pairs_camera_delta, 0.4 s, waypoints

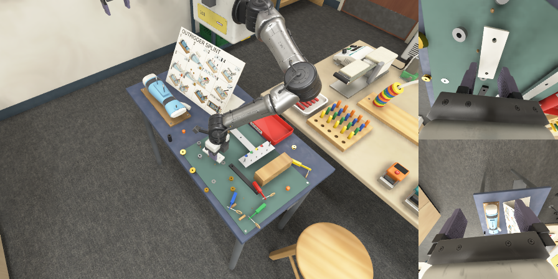R -442 -633 1206, 0 60 80, 76 -52 38, 94. L 34 56 1071, 1 60 80, 67 -60 44, 43. Base. Camera 927, -1 -60 -80

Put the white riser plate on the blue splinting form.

R: position x=+0 y=+0 z=+0 | L: position x=+0 y=+11 z=+15 rotation rx=-0.1 ry=+0.0 rz=+0.1 | base forward=+0 left=+0 turn_left=+0.0
